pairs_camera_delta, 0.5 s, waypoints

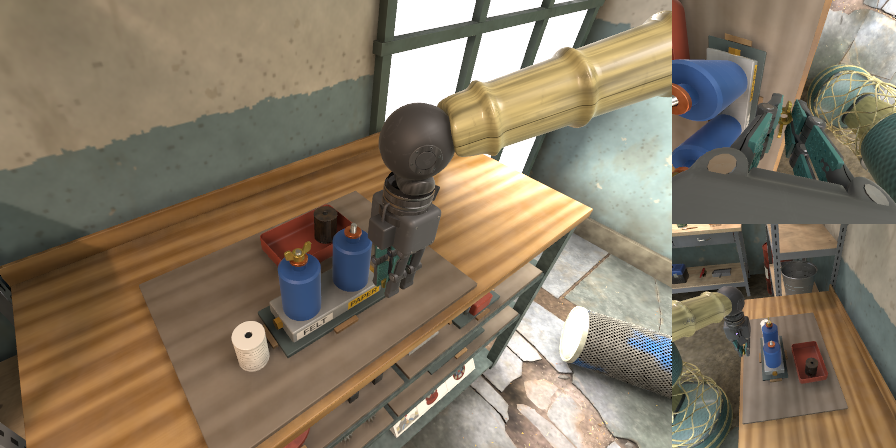R 90 82 573, -1 76 65, 56 54 -63, 15. Camera 593, 1 -76 -65

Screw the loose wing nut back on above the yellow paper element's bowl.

position x=-52 y=-99 z=+15 rotation rx=+0.0 ry=-14.5 rz=-12.7 grip=-6
